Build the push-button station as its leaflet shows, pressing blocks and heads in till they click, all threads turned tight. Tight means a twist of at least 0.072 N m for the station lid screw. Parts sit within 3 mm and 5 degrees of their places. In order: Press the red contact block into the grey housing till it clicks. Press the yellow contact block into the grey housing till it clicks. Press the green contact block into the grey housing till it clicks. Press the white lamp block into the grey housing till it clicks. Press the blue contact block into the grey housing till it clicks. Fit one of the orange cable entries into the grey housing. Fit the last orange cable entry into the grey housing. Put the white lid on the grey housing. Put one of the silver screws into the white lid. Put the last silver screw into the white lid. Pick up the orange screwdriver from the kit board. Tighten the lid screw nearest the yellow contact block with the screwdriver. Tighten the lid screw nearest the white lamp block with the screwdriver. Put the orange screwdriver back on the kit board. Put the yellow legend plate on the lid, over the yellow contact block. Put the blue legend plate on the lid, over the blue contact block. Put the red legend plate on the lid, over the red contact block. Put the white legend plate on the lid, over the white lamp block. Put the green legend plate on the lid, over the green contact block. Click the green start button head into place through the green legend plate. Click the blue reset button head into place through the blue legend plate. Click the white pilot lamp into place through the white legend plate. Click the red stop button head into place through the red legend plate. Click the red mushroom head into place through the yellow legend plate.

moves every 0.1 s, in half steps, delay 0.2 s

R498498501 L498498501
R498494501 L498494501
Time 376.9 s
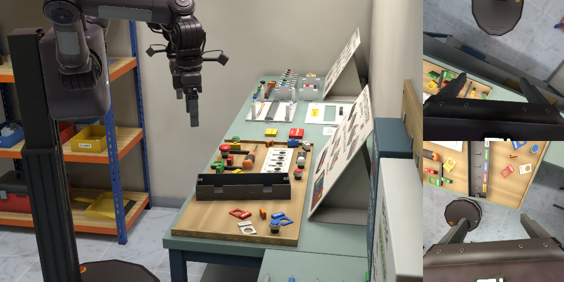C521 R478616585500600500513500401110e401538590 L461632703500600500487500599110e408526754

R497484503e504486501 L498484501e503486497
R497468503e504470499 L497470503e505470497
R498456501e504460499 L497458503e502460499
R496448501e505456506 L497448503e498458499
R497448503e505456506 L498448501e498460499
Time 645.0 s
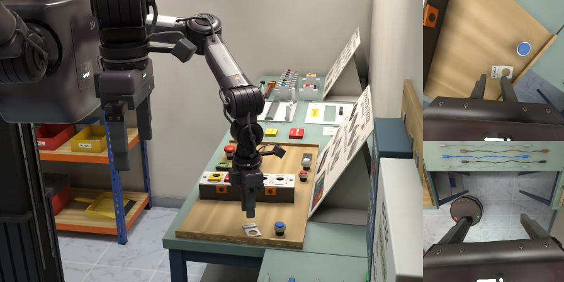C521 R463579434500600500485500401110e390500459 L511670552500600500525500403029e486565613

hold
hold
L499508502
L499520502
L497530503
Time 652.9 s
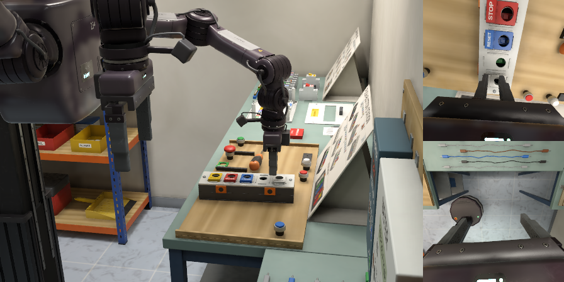C521 R463579434500600500485500401110e390500459 L527661601500600499518501598023e480565652

L425510601500502500500
L427510602
L425512601499502502500
L427510602
L431510597500502500500
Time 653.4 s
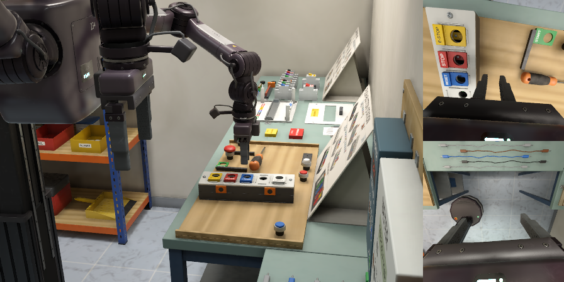C521 R463579435500600500485500401110e391500459 L508664629500600499520501598023e461563677

L436510586
L447508568
L463508548
L479512529501502502500
L489516516
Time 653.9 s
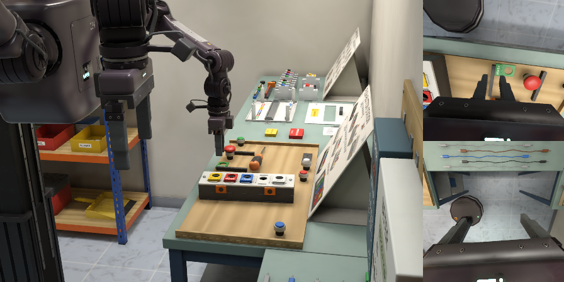C521 R463578435500600500485500401110e391500459 L492667650500600499520501598023e441561690

L494514507500500500500
hold
L498500501
hold
L498500499
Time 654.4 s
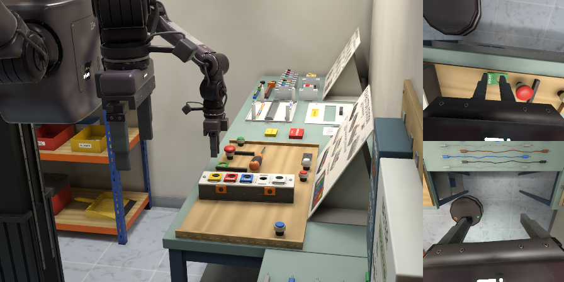C521 R463579435500600500485500401110e391500459 L491670652499600499521501598023e440561690

L503502497500500500476
L514504496501502498500
L521506493501504498500
L521508493
L514512496500502500500e527500487
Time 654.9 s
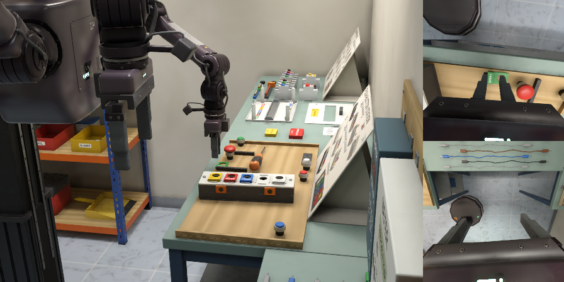C521 R463579435500600500485500401110e391500459 L493670651500600500522500598023e443562689

L505518497
L500522500
L496524501
L498522501
L498518499
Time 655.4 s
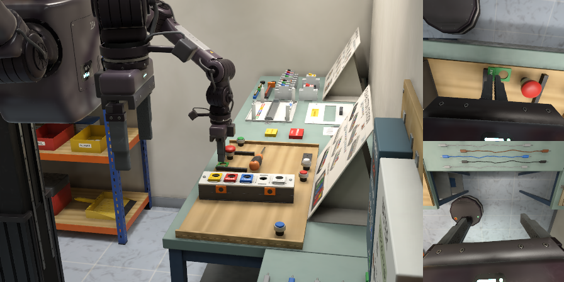C521 R463579435500600500485500401110e391500459 L496675650500600500523500597000e447563687

L499510504
L501506513
L502506521
L503506526
L502506523
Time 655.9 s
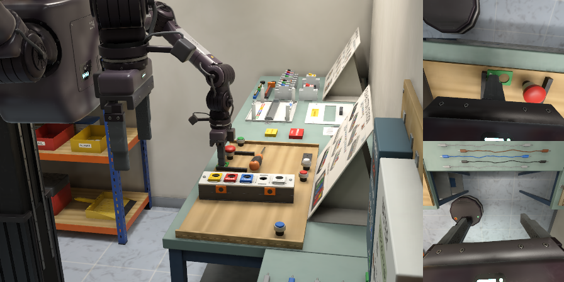C521 R463579434500600500485500401110e391500459 L496678651500600499523501597000e448564687

hold
L498500508
L496490505
L498476501
L498464499
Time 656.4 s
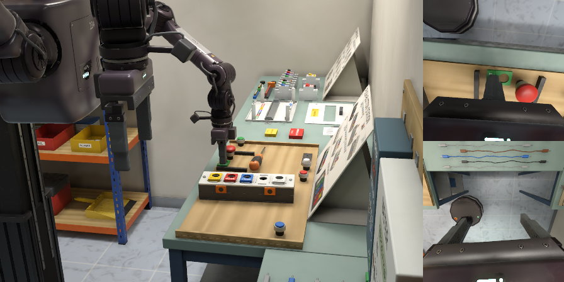C521 R463579435500600500485500401110e391500459 L497678655500600500523500597000e446563687

L497464495501500498523
L496472493
L495484490
hold
hold
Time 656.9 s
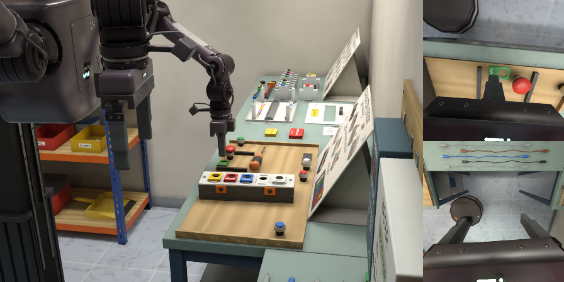C521 R463579435500600500485500401110e391500459 L496670653501600500523500597011e444561689

hold
hold
hold
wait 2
L501498498
hold
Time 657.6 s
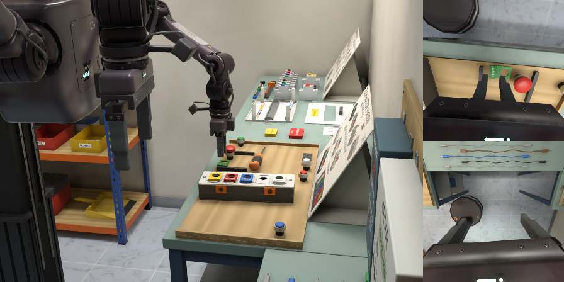C521 R463579435500600500485500401110e391500459 L497670653501600500523500597023e444561689

hold
hold
L498510499
L496520499500502500500
L496530499
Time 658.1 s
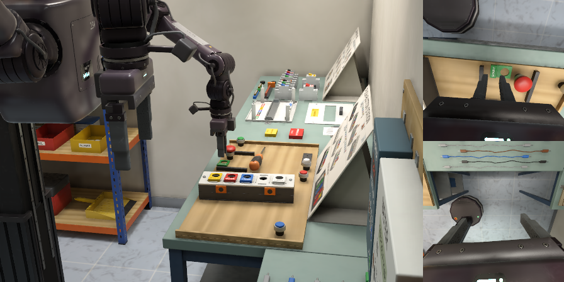C521 R463579435500600500485500401110e391500459 L497671653501600500523500597023e444562688

L499534498500502500500
L498530499
L498524499
L496512501
L496502501
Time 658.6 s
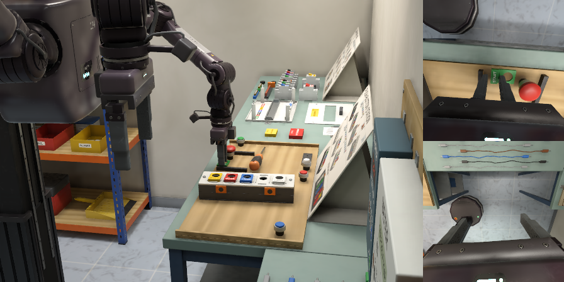C521 R463579435500600500485500401110e391500459 L497679652500600500525500597023e447564686

hold
L498500499500500500477
hold
hold
hold
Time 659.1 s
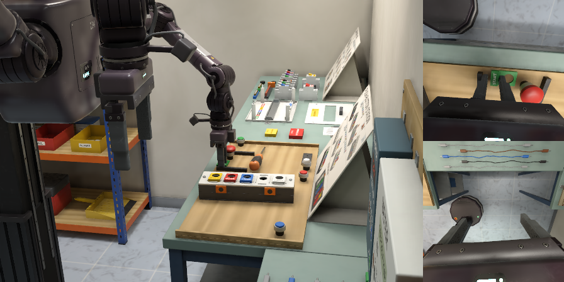C521 R463579435500600500485500401110e391500459 L497679652500600500525500597022e448565686

hold
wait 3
L498484501
L498466501
L498446499
L499432496
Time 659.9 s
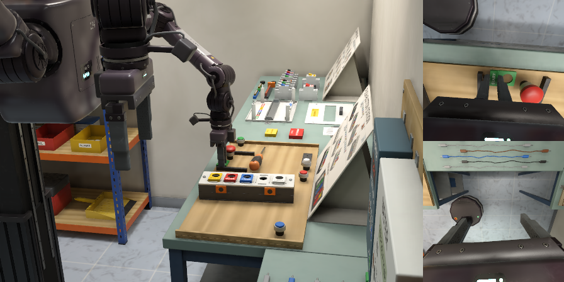C521 R463579435500600500485500401110e391500459 L497676653501600500525500597014e446563687

L507440483
L516458465e526488489
L528476439501498502500
L538484417502496501500
L543490400500496500500
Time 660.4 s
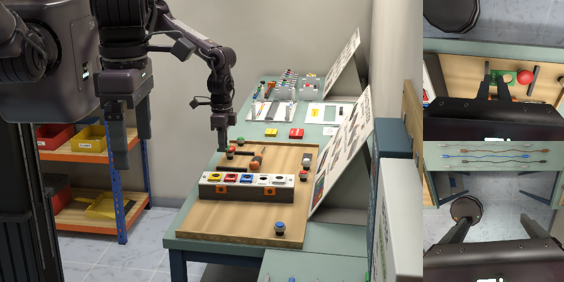C521 R463578435500600500485500401110e391500459 L499663647501600500524500597014e449560686

L548490391500496500500
L549488387500496500500
L547486389498496499500
L546486390499496498500e569502412
L546488397
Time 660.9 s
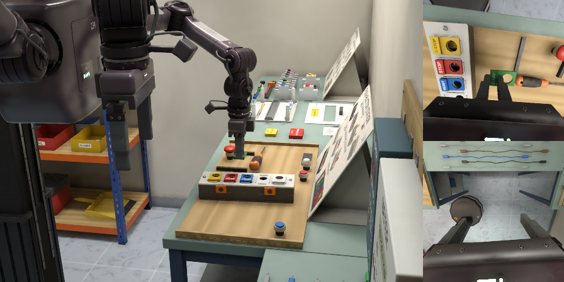C521 R463579435500600500485500401110e391500459 L512660618500600500521500598014e470563668

L539490414500498500500
L530494432500496500500
L519502456
L509510476
L505520491
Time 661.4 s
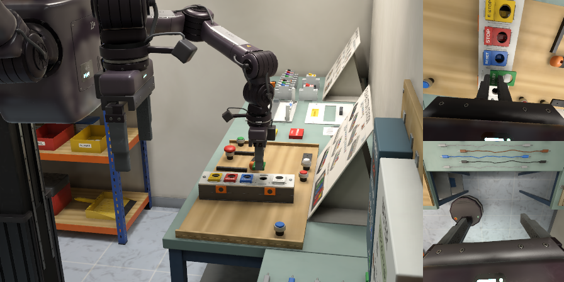C521 R463579434500600500485500401110e390500459 L523658594500600501517499598014e482564648

L501526498
L499518502
hold
hold
hold
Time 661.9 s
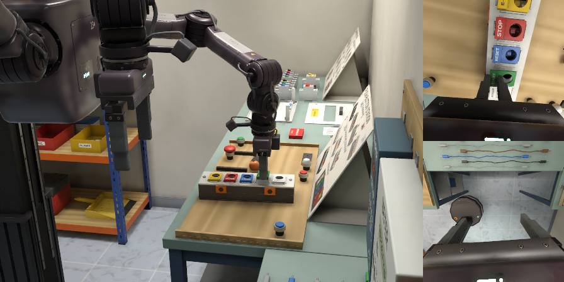C521 R463579435500600500485500401110e390500459 L525663591500600500517500598014e482567645

hold
hold
L497498503
L498498506
hold
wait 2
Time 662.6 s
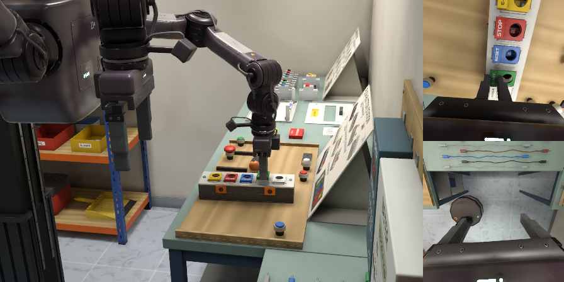C521 R463579434500600500485500401110e390500459 L525663592500600500517500598014e482567646

L495506503
L493512504
L494514505
L499512504
L499508504
hold
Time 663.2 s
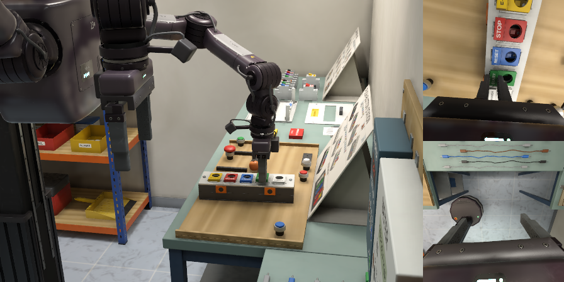C521 R463579434500600500485500401110e390500459 L524666592500600500517500598014e482568646

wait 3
L496500501
hold
hold
L495500503498500501510
L495500503498500501506
L497502503500500500500
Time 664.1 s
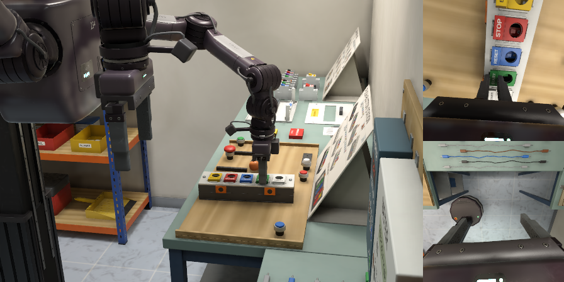C521 R463579434500600500485500401110e390500459 L524666592500600500518500598014e482568646

hold
hold
hold
L499492504
L498478506
L498470520500506500523e498478514
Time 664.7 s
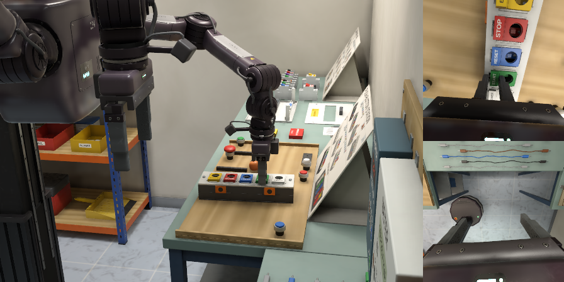C521 R463579434500600500485500401110e390500459 L524666592500600500518500598020e482568646

L494476544500518500500
L490486572500530500500
L488496599500542500500
L487504619500548500500
L487504625498552499500e457480569
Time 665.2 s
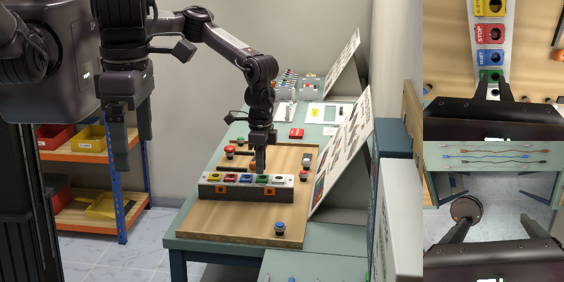C521 R463579434500600500485500401110e390500459 L523661604500600500534500594029e477563658

L487504625500554500500
L486504627500554500500
L484506627500554500500
L484504627500554500500
L486504627500554500500e459488534
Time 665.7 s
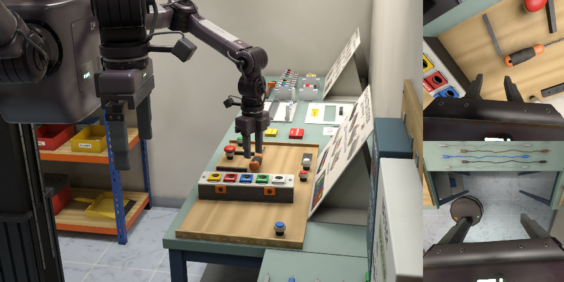C521 R463579435500600500485500401110e391500459 L520663638500600499575500566043e463559676

L487504625500554500500e468488526
L487504625502554501500
L485506625502554501500
L487504619500552500500
L488502607501546498500
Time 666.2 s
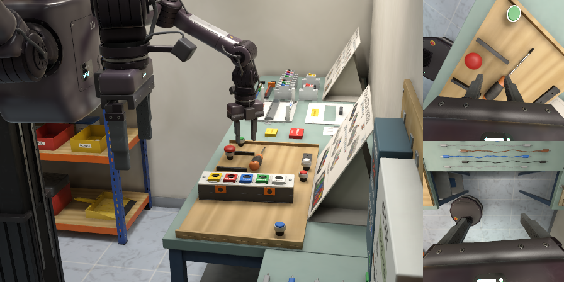C521 R463579435500600500485500401110e391500459 L516664673499600500598501521043e452557684

L489504588501538498500
L491504560500530500500
L494508536502518501500
L497514518502508499500
L498514506
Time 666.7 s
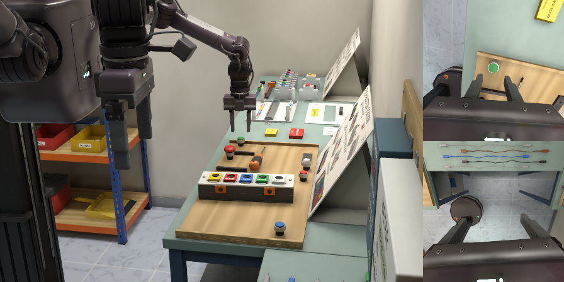C521 R463578435500600500485500401110e391500459 L514666697499600499599500485043e451558685

L498506501500500500500
hold
hold
hold
hold
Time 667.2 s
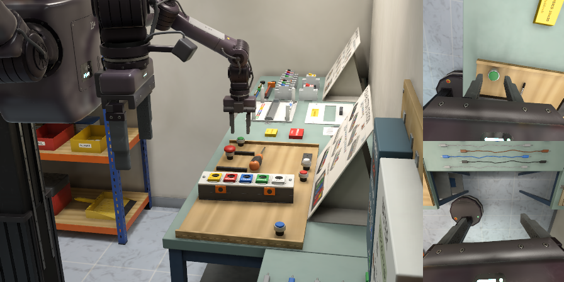C521 R463578435500600500485500401110e391500459 L514669699500600500598500483043e452559685

hold
L499496496
hold
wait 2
L499512498
L497526497
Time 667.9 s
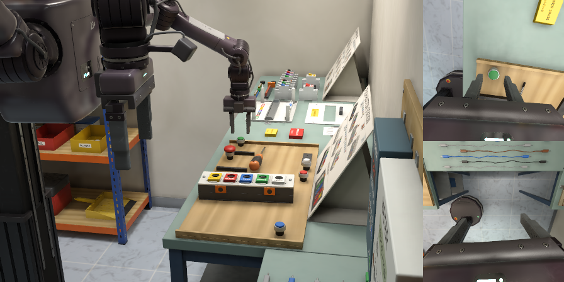C521 R463578435500600500485500401110e391500459 L514668698500600500598500483043e452559685

L497532497501502498500
L498530499
L498518499
L498504499
hold
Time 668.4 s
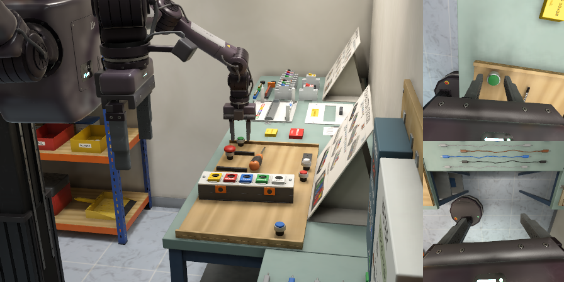C521 R463578435500600500485500401110e391500459 L514676698500600500598500482043e454562683

L498498499500500500460
L498498499500500500460
L496498499500500500460
hold
L498496499500500500468
hold
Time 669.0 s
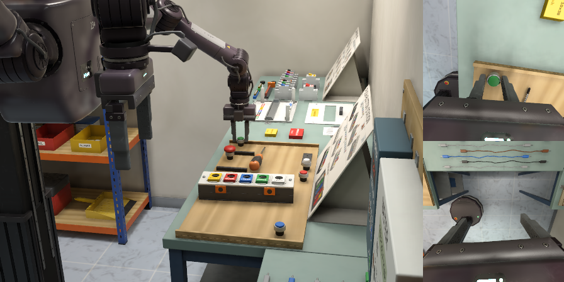C521 R463579435500600500485500401110e391500459 L514676698500600500598500482028e454562683

hold
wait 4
L499482498
L497464495
L500454479
L503454455
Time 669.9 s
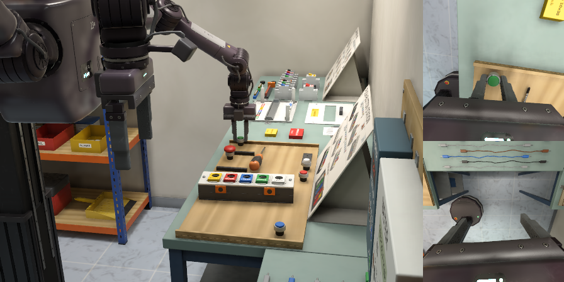C521 R463579435500600500485500401110e391500459 L514673698500600500598500482028e453560684

L505458424
L508462398
L510468384
L513474377
L513482375
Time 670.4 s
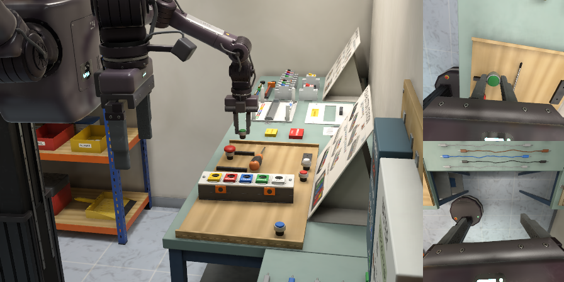C521 R463578435500600500485500401110e391500459 L516662676500600500598500482028e451557685

L511486374e549492466
L512486372
L514486373
L511488374
Re506502500 L511486374e560500436
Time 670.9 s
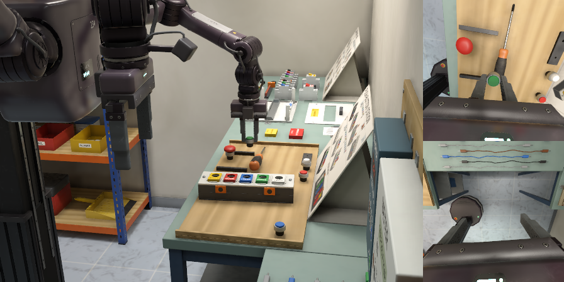C521 R463579435500600500485500401110e391500459 L520658644500600500598500482028e463556676

L511486376e560496430
L512486379
L510488395
L507492417
L505500445
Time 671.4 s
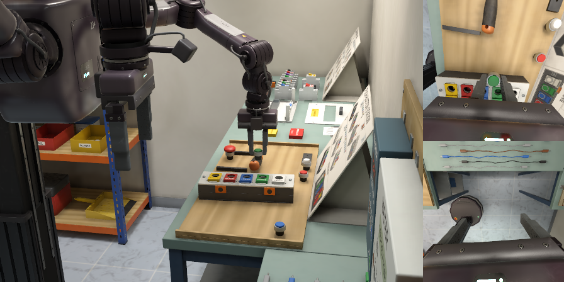C521 R463579435500600500485500401110e390500459 L524655610500600500598500482028e477556658

L503508470
L499520487
L499528498
L498520501
hold
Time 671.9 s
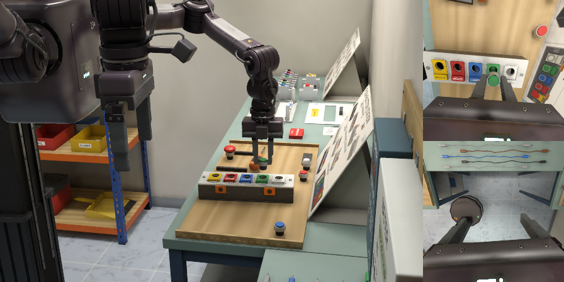C521 R463579435500600500485500401110e390500459 L525658598500600500598500482028e481559650

hold
hold
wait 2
L498498506
hold
L498500506
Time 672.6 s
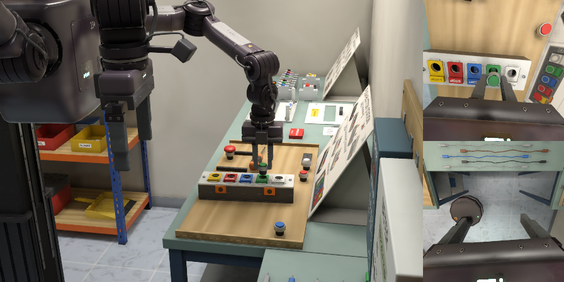C521 R463579434500600500485500401110e390500459 L525659598500600500598500482028e481559651

hold
hold
L498498501
L498502501
L498512501500498500500
L497520503
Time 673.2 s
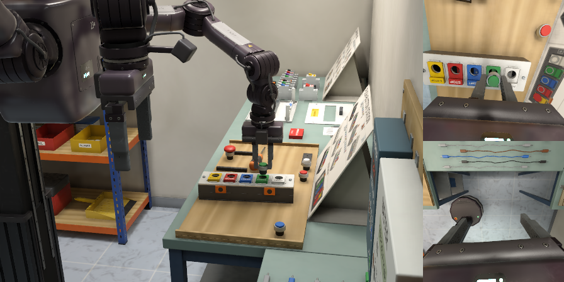C521 R463579435500600500485500401110e390500459 L525659599500600500598500482028e481559651

L497522503
L498522501
L498524501
L498530501
L498530501
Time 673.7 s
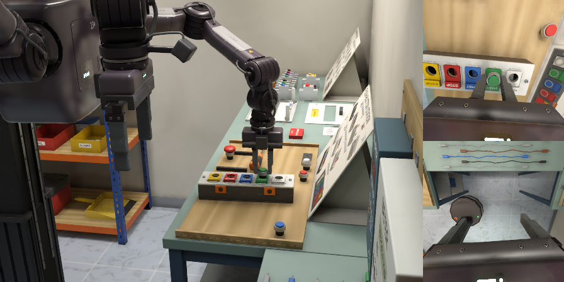C521 R463579434500600500485500401110e390500459 L525664599500600500599500483028e481562649

L497534503
hold
L497520503
L495506503e503498497
L495498503e502494499
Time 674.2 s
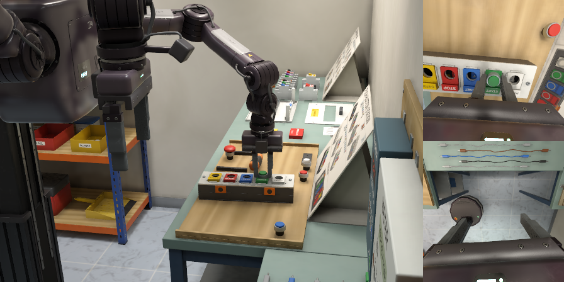C521 R463579434500600500485500401110e391500458 L525666599500600500599500483028e481563649

L498490501e500494500
L498488501e501494498
L496488501
hold
hold
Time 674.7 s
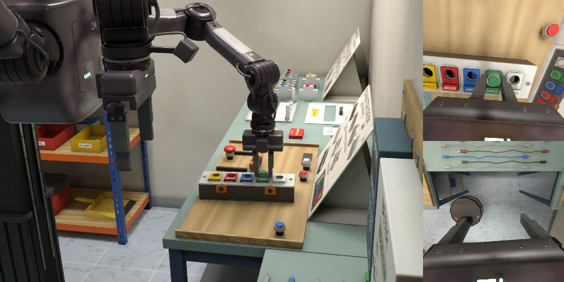C521 R463579435500600500485500401110e390501459 L525665599500600500599500483028e481561650

hold
hold
L498498501
L498504501
L498508501500500500510
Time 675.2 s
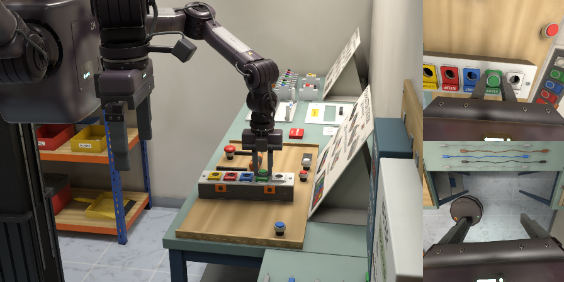C521 R463579435500600500485500401110e390500459 L525665599500600500599500483028e481561650

L495504503500500500506
hold
hold
hold
L499490502
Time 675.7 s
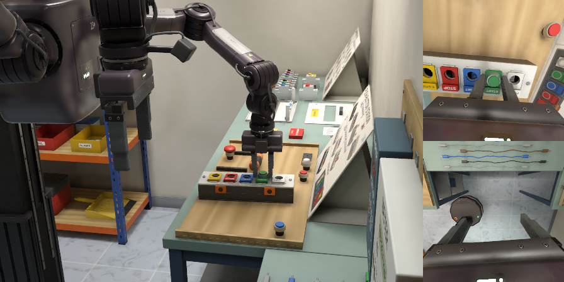C521 R463579434500600500485500401110e390500459 L525666599500600500599500483038e481562649

L499478502
L498466501
L497460503
L497464503
L498474501
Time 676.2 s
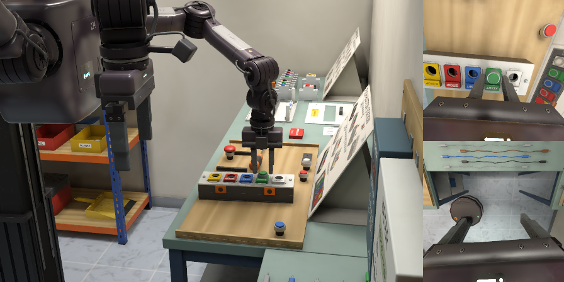C521 R463579435500600500485500401110e390500459 L525660599501600500599500483034e481559651

L498486501
hold
hold
hold
B500501499
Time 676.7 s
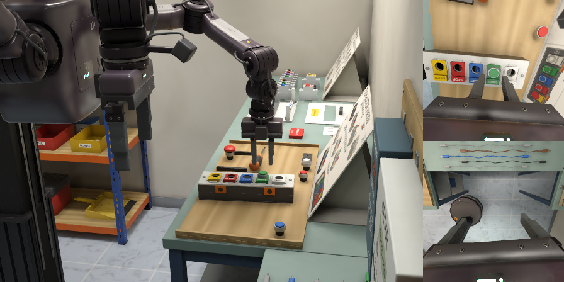C521 R463579434500600500485500401110e390500459 L525656599500600500599500483034e481558652

B500506489
B501515472
B503524455
B504529448
B503528451
B502521463
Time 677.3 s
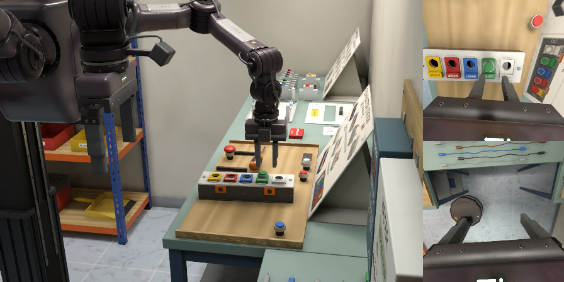C521 R449579435500600500474500404110e380500468 L530656591501600500596500471034e492558649

B501511480
hold
hold
hold
L498498501500500500500
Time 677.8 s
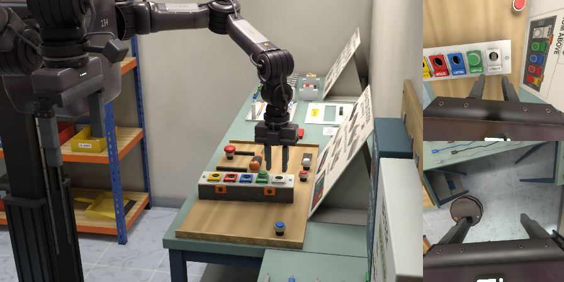C521 R441578438500600500467500406110e374500474 L533656587500600500593500464034e500558647

hold
hold
hold
hold
hold
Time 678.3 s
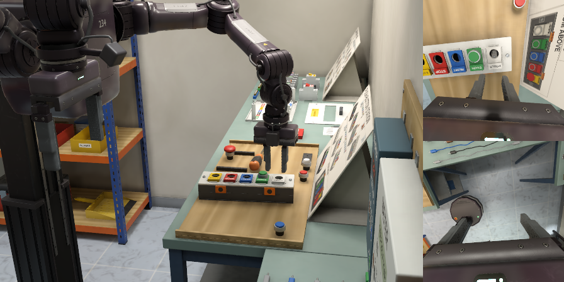C521 R441578437500600500467500406110e374500474 L533656587500600500593500464034e499558646

L498502487500498500510
L497506468500496500500
L495510444500492500500
L494516421500490500500
L493520400500488500500
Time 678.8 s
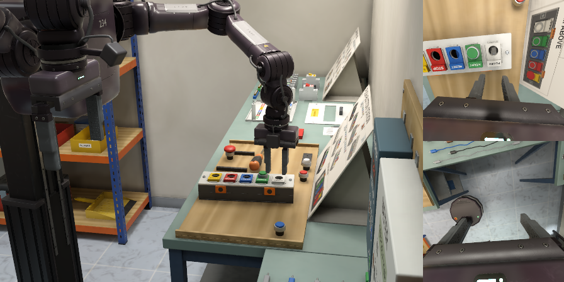C521 R441579437500600500467500406110e374500474 L532658580500600500595500468034e501559640

L493522388500486500500
L492522391501486498500
L492518406499488498500
L493514429498490499500
L496514455498494499500
